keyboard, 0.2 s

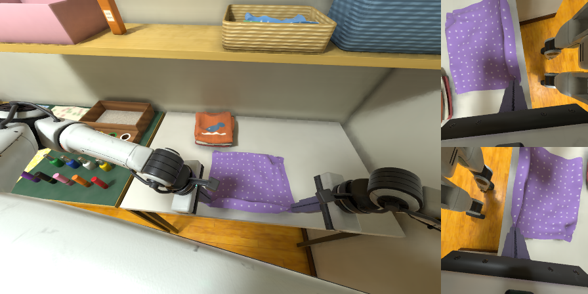R 247 501 138, -23 96 14, 10 -12 99, 2. L -47 501 169, 25 97 8, -10 11 -99, 2. Base. Head 14 52. Camera 1362, 0 79 62, 100 0 0

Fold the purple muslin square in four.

R> a3 f16 s20 k3 x2 L> a3 f15 s20 k2 x2
